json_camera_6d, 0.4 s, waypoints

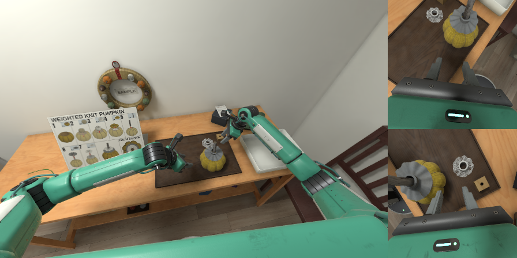R 164 50 816, -40 57 71, 16 -72 67, 45. L -35 148 678, 47 27 84, 62 57 -54, 48. Base. Camera 763, 0 -68 -73
{"right": {"position": [0.164, 0.050, 0.816], "rotation": [-0.900, -0.389, -0.198, 0.165, -0.722, 0.672], "gripper": 0.045}, "left": {"position": [-0.035, 0.148, 0.678], "rotation": [0.626, -0.773, -0.102, 0.619, 0.572, -0.538], "gripper": 0.048}, "base": [0.000, 0.000, 0.000]}

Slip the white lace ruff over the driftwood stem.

{"right": {"position": [0.089, 0.062, 0.915], "rotation": [-0.991, -0.101, 0.090, 0.135, -0.722, 0.679], "gripper": 0.045}, "left": {"position": [-0.119, 0.168, 0.635], "rotation": [0.361, -0.799, -0.481, 0.589, 0.595, -0.547], "gripper": 0.048}, "base": [0.000, 0.000, 0.000]}
